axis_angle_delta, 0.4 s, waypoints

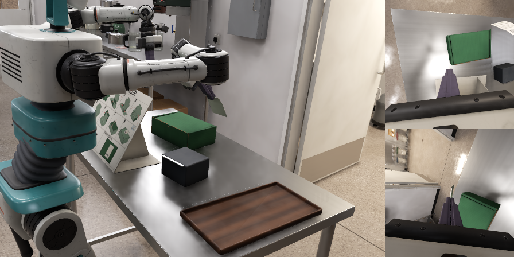R 622 -99 215, 69 7 -72, -72 -7 -69, 0. L 538 183 243, 1 -18 -98, 0 -98 18, 0. Base. Camera -358 -1054 573, 64 69 -34, 74 -66 7

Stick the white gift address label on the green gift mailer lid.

right position: -1.6 7.1 0.2; rotation: -0.07 0.85 -0.52 6.2; gripper: 0.0
left position: 7.5 -0.4 -5.5; rotation: -0.98 -0.18 0.03 8.3
base: 0.0 0.0 0.0
